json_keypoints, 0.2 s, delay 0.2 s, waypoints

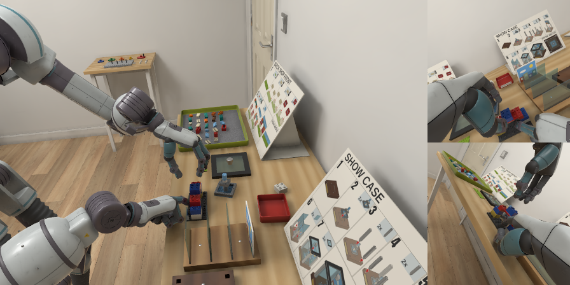R 579 -89 -7, 25 10 -96, 70 67 25, 0, tips 45 95 117, 40 148 142, 7 50 80. L 629 6 140, 9 -14 -99, -99 -10 -7, 43, tips 21 -26 153, 30 -89 155, 6 -90 154. Camera 810 -729 690, -11 85 -52, 99 8 -8
{"right": {"points": [549.3, -101.4, 108.4, 572.0, -96.2, -9.8, 585.9, -82.7, -4.8], "thumb": [44.7, 95.5, 117.3], "index": [40.3, 147.7, 142.2], "middle": [7.5, 50.2, 80.2]}, "left": {"points": [618.9, 23.1, 258.3, 598.2, 3.2, 137.7, 660.3, 9.6, 142.2], "thumb": [21.4, -26.5, 152.8], "index": [29.6, -89.3, 154.9], "middle": [6.0, -89.6, 154.4]}}

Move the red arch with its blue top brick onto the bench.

{"right": {"points": [552.9, -97.0, 101.0, 571.5, -96.5, -18.0, 585.6, -82.8, -14.0], "thumb": [44.8, 95.7, 117.1], "index": [41.3, 133.7, 147.2], "middle": [7.4, 50.3, 80.1]}, "left": {"points": [620.3, 24.3, 258.2, 599.2, 4.3, 137.5, 662.2, 10.8, 142.1], "thumb": [21.6, -25.7, 153.2], "middle": [5.9, -90.3, 154.5]}}
